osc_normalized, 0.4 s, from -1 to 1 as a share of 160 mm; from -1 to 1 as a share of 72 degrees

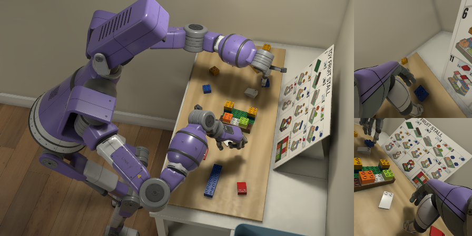R 525 -100 85, 0 -1 -100, 97 25 0, 46, tips 15 16 124, 23 77 125, 6 77 126, -10 41 66. L 656 262 68, -1 0 -100, -13 -99 0, 54, tips 15 -12 124, 24 -81 126, 7 -81 125, -10 -40 66. Base. Camera 507 -1076 1498, -10 61 -79, 99 10 -5

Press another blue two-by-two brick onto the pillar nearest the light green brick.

[0.000, 0.000, 0.000, 0.000, 0.000, 0.000, 0.05, 0.000, 0.000, 0.000, 0.000, 0.000, 0.000, 0.000, 0.000, 0.000, 0.000, 0.000, 0.000, 0.016, 0.072, -0.069, -0.002, 0.001, 0.185, -0.15, 0.000, 0.000, 0.000, 0.000, 0.000, 0.000, 0.000, 0.000, 0.000, 0.000, 0.000, 0.000, 0.000, 0.000, 0.000]
